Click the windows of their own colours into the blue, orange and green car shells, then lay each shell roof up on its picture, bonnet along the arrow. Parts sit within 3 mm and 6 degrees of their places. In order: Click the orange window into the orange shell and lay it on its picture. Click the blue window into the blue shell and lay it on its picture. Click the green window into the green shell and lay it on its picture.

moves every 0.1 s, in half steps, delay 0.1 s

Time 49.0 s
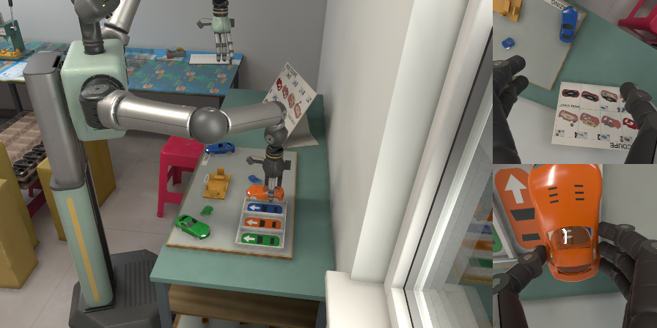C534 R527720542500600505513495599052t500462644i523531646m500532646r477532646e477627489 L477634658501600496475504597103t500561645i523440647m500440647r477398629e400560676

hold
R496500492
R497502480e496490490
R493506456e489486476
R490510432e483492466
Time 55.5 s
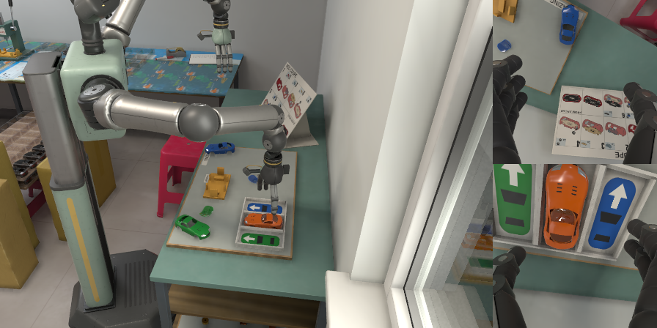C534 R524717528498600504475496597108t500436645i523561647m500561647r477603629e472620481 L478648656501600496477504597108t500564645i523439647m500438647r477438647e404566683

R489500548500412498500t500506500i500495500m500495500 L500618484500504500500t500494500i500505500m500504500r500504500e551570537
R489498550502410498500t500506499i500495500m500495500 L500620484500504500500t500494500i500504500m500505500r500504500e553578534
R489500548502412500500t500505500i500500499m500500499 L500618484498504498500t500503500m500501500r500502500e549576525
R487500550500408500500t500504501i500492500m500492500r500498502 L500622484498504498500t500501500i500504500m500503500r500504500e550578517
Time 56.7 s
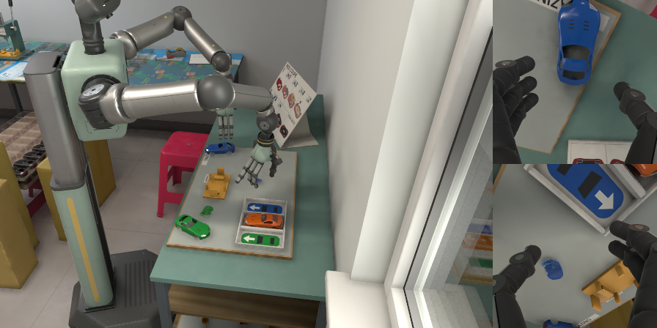C534 R518718560496600500427496432079t500451645i523547647m500547647r477597634e480611508 L481718648500600496484504599087t500554645i523450647m500449646r477449646e431610693

R489500548502410502500
R491500546502410502500r500503497e505504552
R489504548500410502500r500502498e502504554
R487512552500410502500e502510560
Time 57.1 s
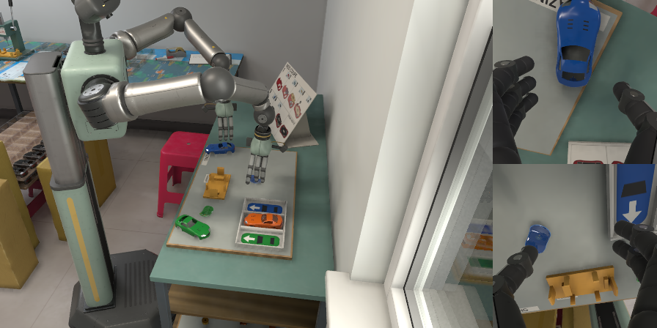C534 R516719571496600497486497401084t500448645i523550646m500550647r477601630e481611519 L481719648501600496484504599086t500553645i523449646m500449646r477449646e432611693

R486520554500414500500e502520558
R486536554500428500500
R489544548500446500500
R491534532500466500500 L498498498
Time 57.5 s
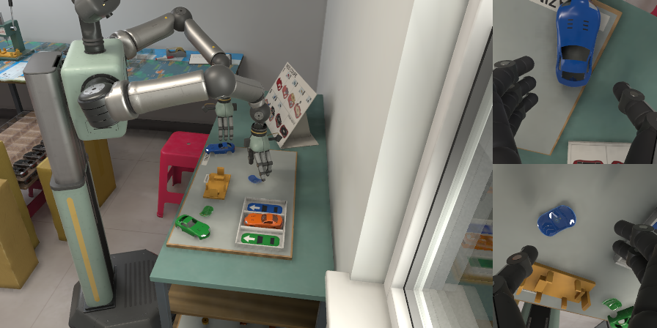C534 R514724583497600495548497412084t500448645i523550646m500550647r477602629e481614531 L481719648501600496484504599086t500553645i523449646m500449646r477449646e432611693

R496518514500484500500
R496506502
hold
R498498498
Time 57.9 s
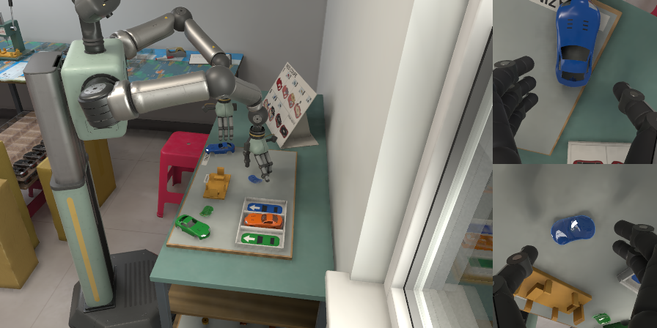C534 R513729588498600494561497421084t500448645i523550646m500550647r477602629e481617537 L481719648501600496484504599086t500553645i523449646m500449646r477449646e432611693

hold
hold
hold
R498498496 L498498498
R500498494
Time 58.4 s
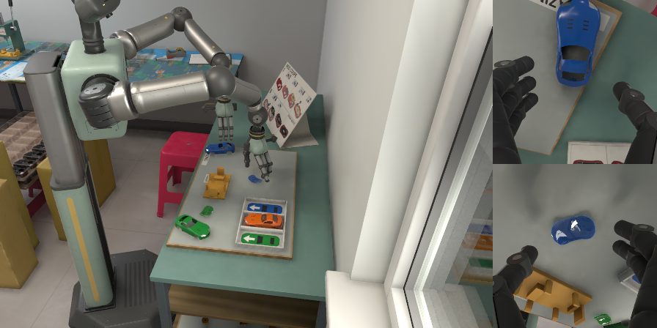C534 R513729588498600494561497421084t500448645i523550646m500550647r477602629e481617537 L481719648501600496484504599086t500553645i523449646m500449646r477449646e432610693

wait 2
L498498498
hold
R496502498t500504500i500496500m500497500
R494508498t500505500i500495500m500495500e502516500
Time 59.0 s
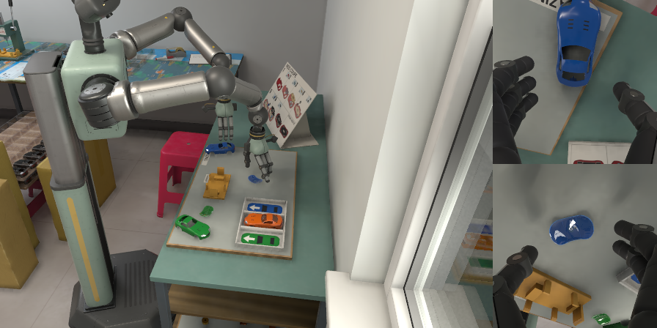C534 R513729588498600494561497421084t500448645i523550646m500550647r477602629e481617537 L481719648501600496484504599086t500553645i523449646m500449646r477449646e432610693

R494520498i500495500e504530498
R494530498500498500500i500495500m500495500e504534502
R494534496t500502500i500495500m500495500e504534502 L500498498
R496530498t500502500i500495500m500495500e502530506
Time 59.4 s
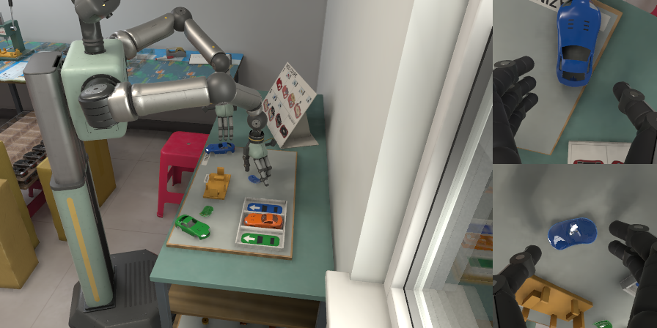C534 R512734587498600494562497421074t500453645i523544646m500544647r477602629e482621536 L481719648501600496484504599086t500553645i523449646m500449646r477449646e432611693

R498524498t500503500i500495500m500495500e502520506
R496516498t500503500i500495500m500495500e500514508
R498506500t500504500i500495500m500495500e500508508
R498502500t500504500i500495500m500495500e502504504
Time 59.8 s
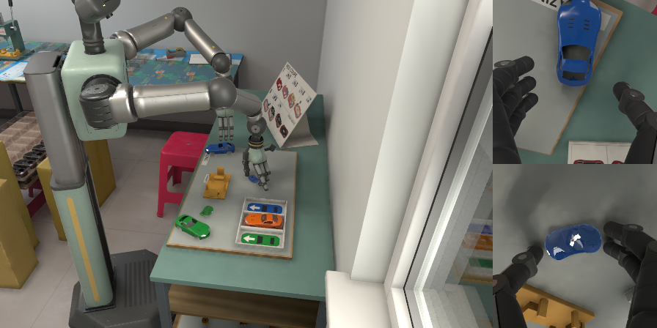C534 R512739587498600494562497421066t500455645i523538646m500539647r477602629e482626537 L481719648501600496484504599086t500553645i523449646m500449646r477449646e432611693

Rt500505500i500495500m500495500
Ri500495500m500495500
R498500496500500500500t500505500i500495500m500495500
Ri500495500m500495500
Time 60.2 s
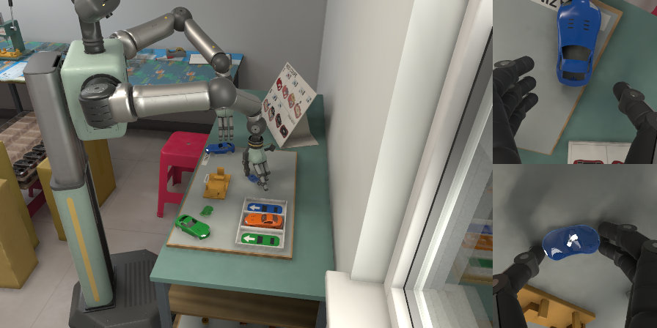C534 R512739588498600495562497421059t500457645i523532647m500534647r477602629e482626537 L481719648501600496484504599086t500553645i523449646m500449646r477449646e432611693

Rt500500499i500495500m500500499
R498498498i500499500
Rt500504500i500499500m500497500r500499501
Rt500506500i500498500m500496500r500494505
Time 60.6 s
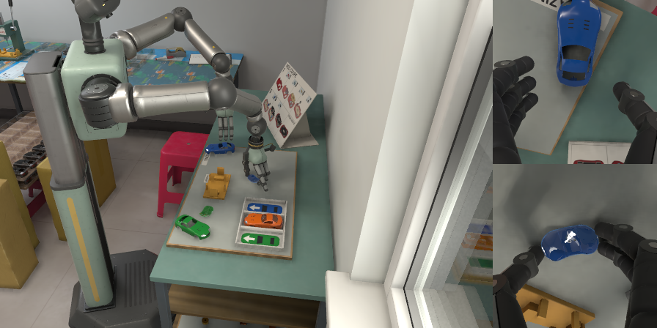C534 R512740587498600495562497421059t500456645i523530647m500533646r477602629e482626537 L481719648501600496484504599086t500553645i523449646m500449646r477449646e432611693

Rt500505500
Ri500497499m500496499r500494505
Rt500504500r500494505
R498494498r500495504 L496506498500502500500
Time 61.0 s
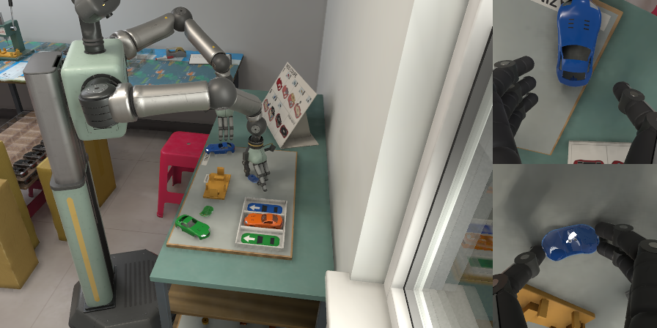C534 R512739587498600495562497421056t500458645i523530647m500532647r477596635e482626537 L481719648501600496484504599086t500553645i523449646m500449646r477449646e432611693

R498488498r500498502 L492518498500504500500
R496470496500504500500r500501499 L490520498
R492444496500510500500 L494510498
R488416494500520500500
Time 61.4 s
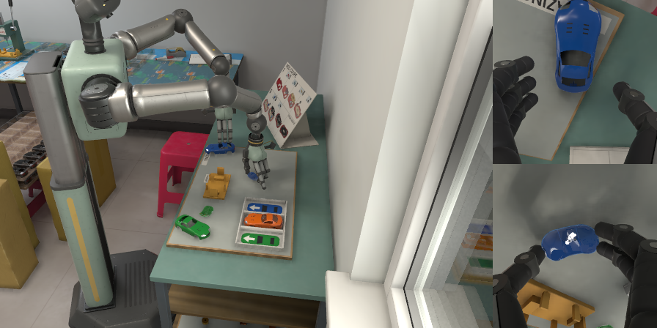C534 R512735587498600495560497420056t500458645i523529646m500532646r477593637e482624536 L480723648500600496486504599086t500553645i523449646m500449646r477449646e432612693

R484392492500534498500
R482388489500552498500
R482394489498572500500
R484410492498586500500e488452484
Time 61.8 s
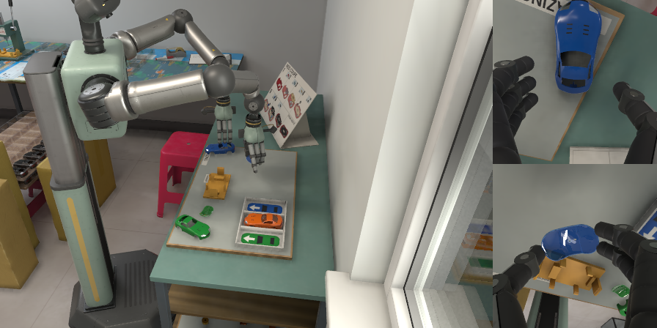C534 R509712586498600496531496405056t500458645i523529646m500532646r477591639e481612528 L480723648500600496486504599086t500553645i523449646m500449646r477449646e432613693

R484424494498588500500e482440491
R484428494498588500500e482446491
R486434492498588500500e484456490
R486434492498588500500e480454489
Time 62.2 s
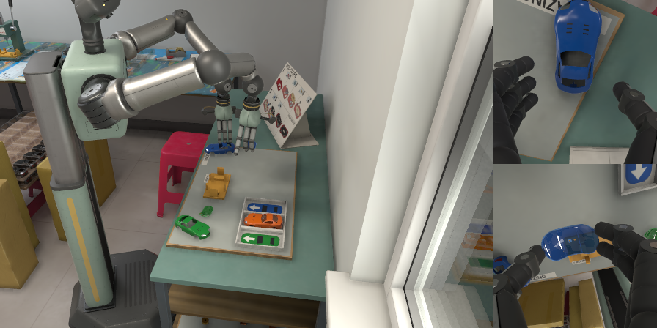C534 R505695584495600497466495406056t500458645i523529646m500532646r477591639e478600524 L480723648500600496486504599086t500553645i523449646m500449646r477449646e432613693

R486434492498586500500e480456489
R486432492498588502500e480460487
R484432492498590502500e478458487
R484434494498588502500e476462487
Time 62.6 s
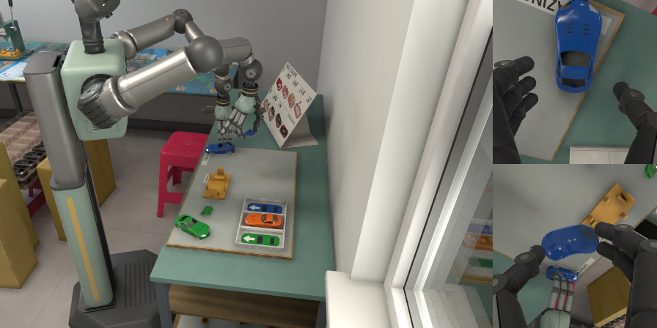C534 R503681583493600499415494448056t500458645i523529646m500532646r477591639e473590520 L480723648500600496486504599086t500553645i523449646m500449646r477449646e432613693

R486432494500590500500e474460485
R484434492500588502500e474462485
R484432490500590502500e474464485
R484434492498588502500e472466487
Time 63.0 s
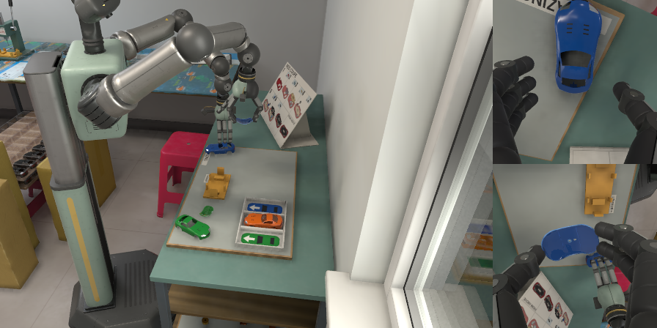C534 R500666581493600503401493512056t500458645i523529646m500532646r477591639e468581515 L480723648500600496486504599086t500553645i523449646m500449646r477449646e432613693

R484432492500588502500e470464487
R484432492500588504500e470466485
R484432492502590504500e466466487
R486434492502588502500e466468489
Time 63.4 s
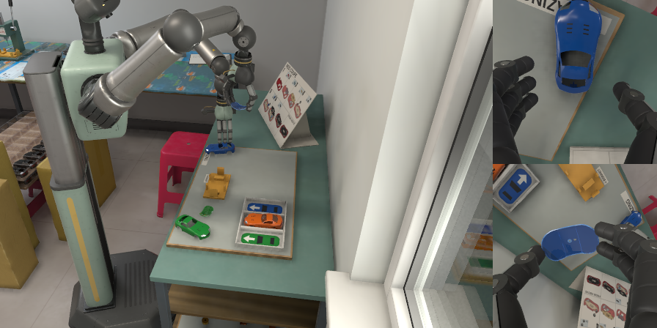C534 R497651580494600507431491571056t500458645i523529646m500532646r477591639e461572511 L480723648500600496486504599086t500553645i523449646m500449646r477449646e432613693

R484432492500588502500e466470491
R482432493502588502500e462466495
R484434494502588502500e464470495
R484434492502588502500e464472501
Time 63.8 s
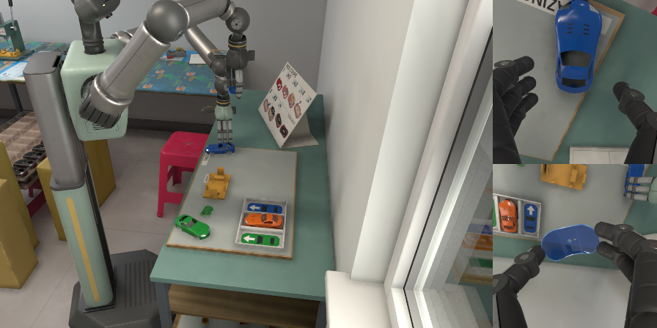C534 R494637579499599511490489599056t500458645i523529646m500532646r477591639e452565507 L480723648500600496486504599086t500553645i523449646m500449646r477449646e432613693

R484434494502588500500e462470505
R484440494502580500500e460470511
R486450496502566500500e468476513
R490464496500546500500e482486513
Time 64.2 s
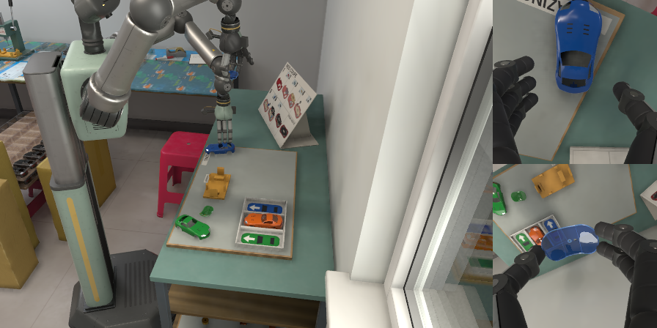C534 R491623577506599510550488586056t500458645i523529646m500532646r477591639e443558507 L480723648500600496486504599086t500553645i523449646m500449646r477449646e432613693

R496480498500526500500e490490512
R498492498500512502500e492494508
hold
L498498498
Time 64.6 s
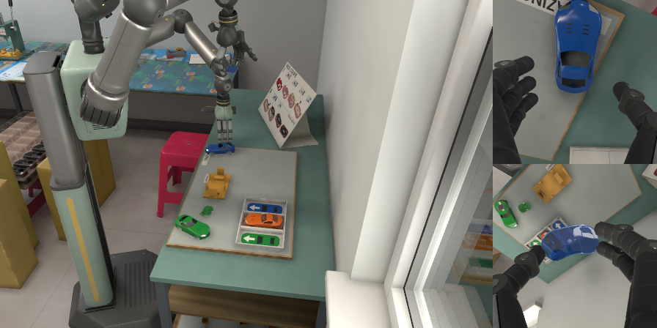C534 R491620577507599509565489575056t500458645i523529646m500532646r477591639e439555509 L480723648500600496486504599086t500553645i523449646m500449646r477449646e432613693

hold
hold
L500506498t500496500i500504500m500504500r500504500
L502516496t500494500i500505500m500505500r500505500
L504528496t500495500i500505500m500505500r500505500
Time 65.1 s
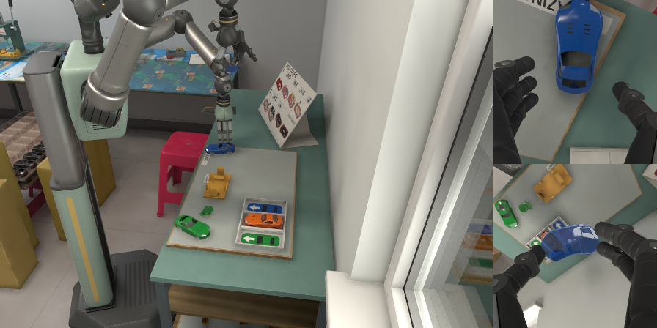C534 R491620577507599509564489576056t500458645i523529646m500532646r477591639e439555509 L480724647500600496486504599083t500551645i523451646m500451646r477451646e433613693

L506534496i500505500m500505500r500505500
L502538496t500498500i500505500m500505500r500505500
L502538498t500498500i500505500m500505500r500505500
L500530498t500497500i500505500m500505500r500505500
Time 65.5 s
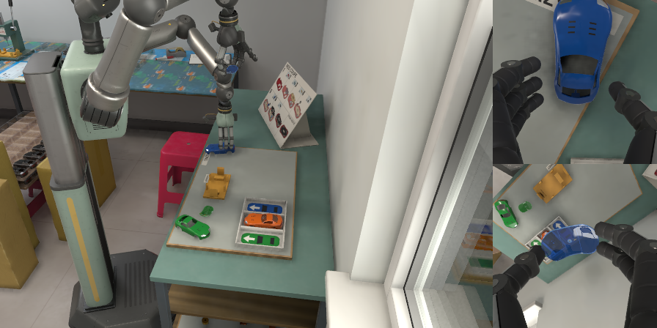C534 R491620577506599509564489576056t500458645i523529646m500532646r477591639e439555509 L481732647500600496486504599074t500548645i523457646m500457646r477457646e435618691

L498522498t500496500i500505500m500505500r500505500
L498514500i500505500m500505500r500505500
L498508500t500495500i500505500m500505500r500505500
Lt500495500i500505500m500505500r500505500
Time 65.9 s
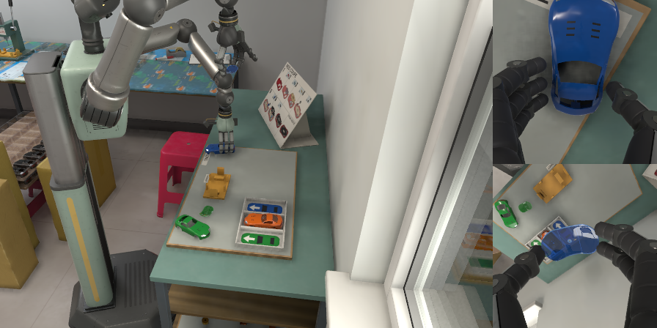C534 R491620577506599509564489576056t500458645i523529646m500532646r477591639e439555509 L482737647500600496486504599065t500544645i523462646m500462646r477462646e436622691

Lt500495500i500505500m500505500r500505500
Lt500495500i500505500m500505500r500505500
Lt500495500i500505500m500505500r500505500
L498498500500498500500t500501500i500505500m500499500r500499500
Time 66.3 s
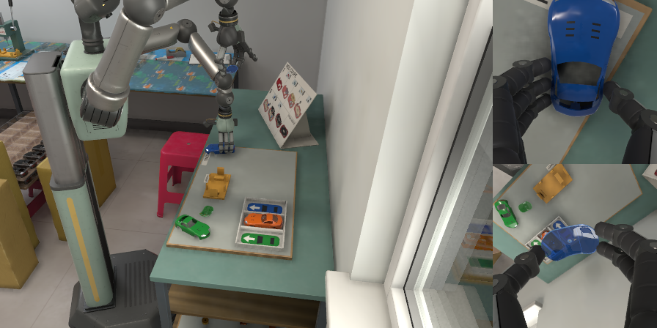C534 R491620577506599509564489576056t500458645i523529646m500532646r477591639e439555509 L482737647500600496486504599056t500540645i523467646m500467647r477467647e436622690

Lt500494500i500502500m500503500r500503500
Lt500480496i500508498m500509498r500510498
Lt500467490i500514496m500517496r500516496
Lt500464488i500517495m500518495r500518495
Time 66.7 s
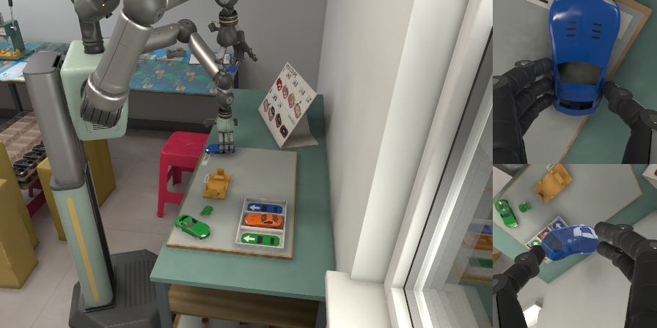C534 R491620577506599509564489576056t500458645i523529646m500532646r477591639e439555509 L482737647500600496485504599054t500539645i523469646m500468646r477468647e436622691

Lt500464488i500519495m500520495r500520495
L498498498
L498492498498500498500
L498482496
L500454494496500498500e490472508
L502428488488500494500e475460519
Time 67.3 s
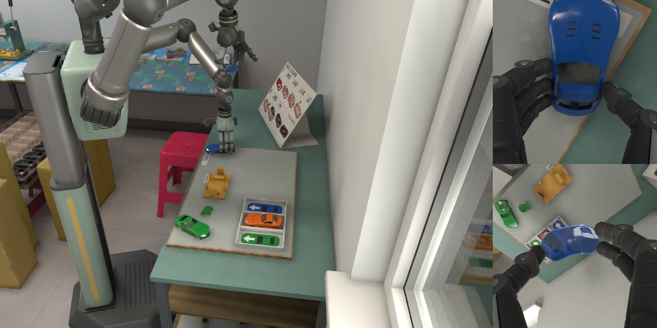C534 R491620577506599509564489576056t500458645i523529646m500532646r477591639e439555509 L482735646501600495485505599052t500538644i523469646m500468646r477468646e436621691

R496498498 L509408468472502483500
R496498500500500498500 L513402448455502475500
L516408434439502466500
R496498500 L518420426429504460500
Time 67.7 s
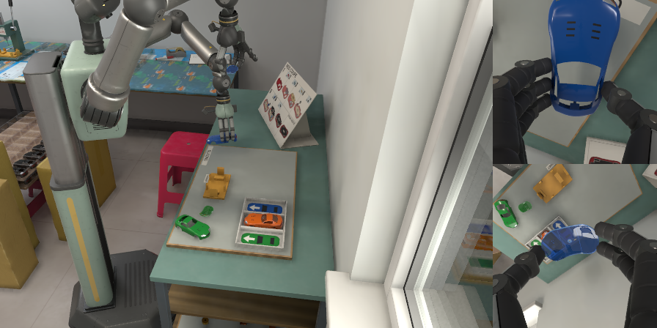C534 R491620577507599509564488576056t500458645i523529646m500532646r477591639e439555509 L484717639512596476488526596052t500538644i523469646m500468646r477468646e424615702

L520424427425504456500e406568565
L520424429423502454500e423570544
R498498500 L516418432423502454500
R498498504 L510414440425500454500
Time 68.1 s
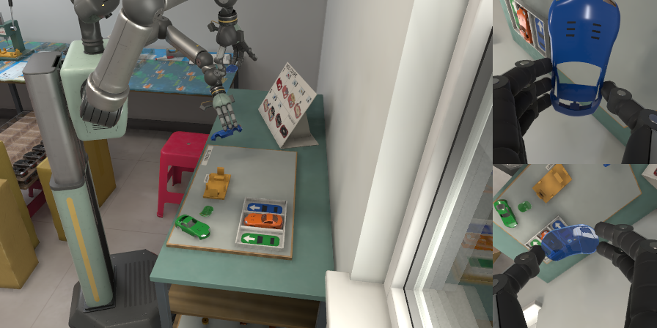C534 R491620577507599509564488576056t500458645i523529646m500532646r477591639e439555509 L489699623537562431506572569052t500538644i523469646m500468646r477468646e405627716

R496496508 L505414452425500454500
R494494512 L501410458423500452500e504590486
R491492522 L499410466425498452500e527594471
R489492534 L493412470425498454500e539606455
